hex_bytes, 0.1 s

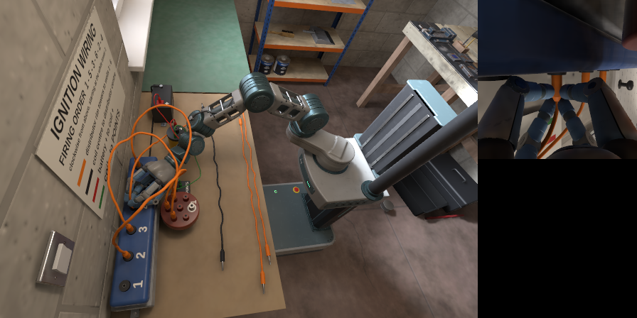R -236 744 307, -63 26 -73, 42 -68 -60, 11, tips 0 -19 155, 17 0 156, 0 11 158, -14 0 159. Base. Camera 1715, 11 83 55, 99 -14 0

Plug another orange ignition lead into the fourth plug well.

800800800800800800FFF800800800800800800800800800800800800800800800
